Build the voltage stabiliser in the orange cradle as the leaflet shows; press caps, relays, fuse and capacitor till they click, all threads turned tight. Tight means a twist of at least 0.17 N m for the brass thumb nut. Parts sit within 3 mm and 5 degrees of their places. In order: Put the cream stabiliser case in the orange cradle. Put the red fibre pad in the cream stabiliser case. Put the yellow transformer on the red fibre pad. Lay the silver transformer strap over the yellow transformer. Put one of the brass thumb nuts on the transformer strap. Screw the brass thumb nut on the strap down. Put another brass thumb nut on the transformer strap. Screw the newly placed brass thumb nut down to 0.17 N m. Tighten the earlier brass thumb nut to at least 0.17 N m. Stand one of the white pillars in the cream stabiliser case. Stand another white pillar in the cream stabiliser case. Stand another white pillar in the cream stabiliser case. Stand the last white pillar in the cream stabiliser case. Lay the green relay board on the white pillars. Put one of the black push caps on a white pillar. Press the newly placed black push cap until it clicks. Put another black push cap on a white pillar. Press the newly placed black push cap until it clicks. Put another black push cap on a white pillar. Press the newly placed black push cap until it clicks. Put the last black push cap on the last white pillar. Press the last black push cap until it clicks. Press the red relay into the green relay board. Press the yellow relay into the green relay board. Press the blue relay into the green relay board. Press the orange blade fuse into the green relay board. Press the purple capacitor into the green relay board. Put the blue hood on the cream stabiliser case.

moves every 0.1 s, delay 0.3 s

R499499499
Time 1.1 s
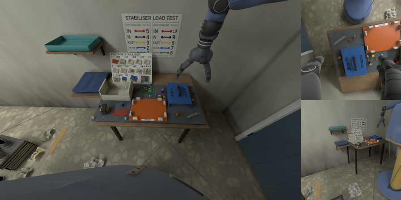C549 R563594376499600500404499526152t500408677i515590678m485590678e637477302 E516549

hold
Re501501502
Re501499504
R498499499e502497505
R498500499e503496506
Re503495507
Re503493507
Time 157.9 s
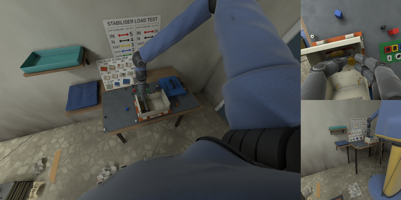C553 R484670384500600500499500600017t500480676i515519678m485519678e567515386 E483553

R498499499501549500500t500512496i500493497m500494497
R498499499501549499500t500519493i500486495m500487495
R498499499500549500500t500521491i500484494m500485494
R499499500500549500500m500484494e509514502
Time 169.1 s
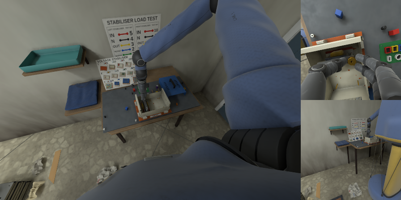C553 R484669384500600500496500600021t500478676i515522678m485521678e568515385 E483553

R499499499500514500500t500499500i500500499m500499500
R499499499500528500500t500509497i500494498m500495498e505509502
R498499499500541500500t500518493i500489495m500490495
R498499499500547500500t500523490i500484494m500485494
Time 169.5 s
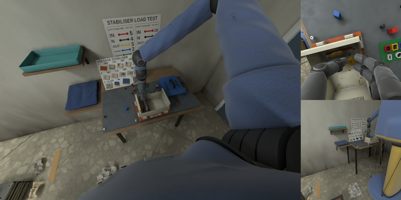C553 R484668384500600500503500600016t500479677i515518679m485517678e568515385 E483553

R498499500500549500500e507514502
R498498500500550500500t500520491
R498498500500549499500
R498498500500549499500
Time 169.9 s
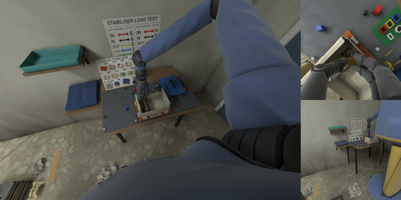C553 R484669384500600499558501581010t500482676i515516677m485514677e571520386 E483553

R499498500501549500500e507513501
R499498500501550500500
R499498501500549500500
R500498501500549500500e508514501
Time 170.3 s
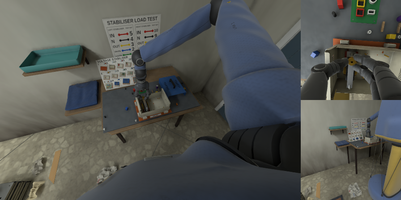C553 R483669385500600499598500522010t500483676i515516678m485514677e574525387 E483553

R500498500501549500500
R500498500501549500500e506512500
R500498499500549500500
R500498499500549500500
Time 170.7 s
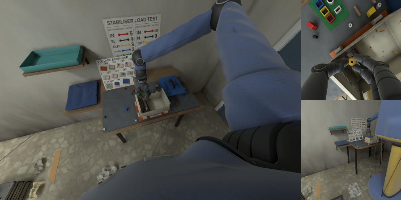C553 R483670385500600500588500452010t500483676i515516678m485515677e577531387 E483553

R500498499500549500500e505511500
R500498499500549499500
R500498498500548499500
R500498498500536500500
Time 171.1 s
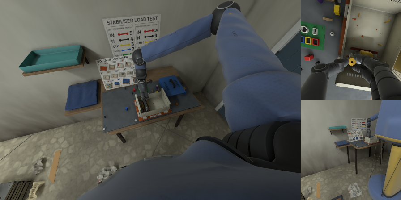C553 R484669386499600500533500406010t500483676i515517678m485515677e580535387 E483553

R500498498500517500500
R499498498500504500500
hold
Rt500518492
